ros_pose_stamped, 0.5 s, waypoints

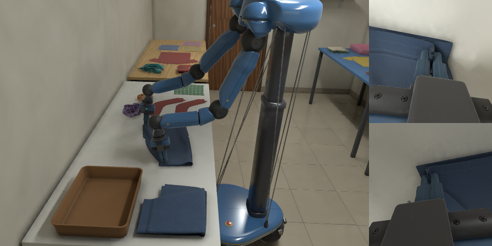R 631 -171 34, 10 0 -99, -99 1 -10, 4. L 487 247 27, -17 0 -98, 98 0 -17, 9. Base. Camera 390 1632 950, 0 -89 -45, -100 0 2
right_pose: {position: {x: 0.6309, y: -0.1713, z: 0.0336}, orientation: {x: -0.703, y: 0.709, z: -0.037, w: 0.036}}
right_gripper: {position: 0.0039}
left_pose: {position: {x: 0.4874, y: 0.2474, z: 0.0270}, orientation: {x: -0.705, y: -0.703, z: 0.061, w: 0.062}}
left_gripper: {position: 0.0087}
base: {forward: 0.0000, left: 0.0000, turn_left: 0.000}

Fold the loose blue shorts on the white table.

right_pose: {position: {x: 0.6311, y: -0.1713, z: 0.0333}, orientation: {x: -0.703, y: 0.710, z: -0.037, w: 0.036}}
right_gripper: {position: 0.0010}
left_pose: {position: {x: 0.4900, y: 0.2478, z: 0.0266}, orientation: {x: -0.706, y: -0.703, z: 0.061, w: 0.063}}
left_gripper: {position: 0.0247}
